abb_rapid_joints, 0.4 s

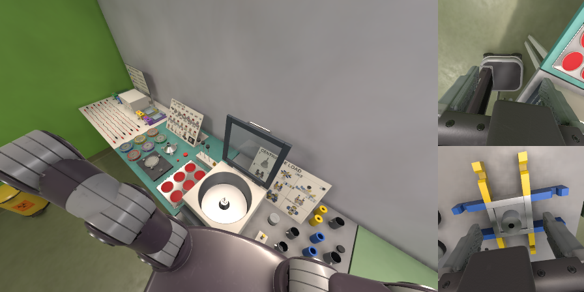R joints 94 51 52 106 0 -29 -72, 47 -355 839, 0 1 -100, -38 -92 -1, 94. L joints 82 15 27 119 0 19 -2, 101 484 1067, 0 1 -100, 98 -18 0, 94. Torso joints 862. Base. Camera 16 21 1738, 66 18 -73, 26 -97 0
T_ROB_R: MoveAbsJ [94.0,51.1,52.0,106.3,0.2,-29.1,-71.6], vmax, fine, tool0;
T_ROB_R: g_MoveTo 94.0;
T_ROB_L: MoveAbsJ [82.0,14.9,26.7,118.7,-0.1,19.0,-2.1], vmax, fine, tool0;
T_ROB_L: g_MoveTo 94.0;
Set_torso [861.8];
Set_base [0.0,0.0,0.0];

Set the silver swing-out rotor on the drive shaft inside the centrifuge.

T_ROB_R: MoveAbsJ [94.3,58.4,52.2,99.2,0.2,-29.4,-71.9], vmax, fine, tool0;
Set_base [-0.2,0.0,0.0];
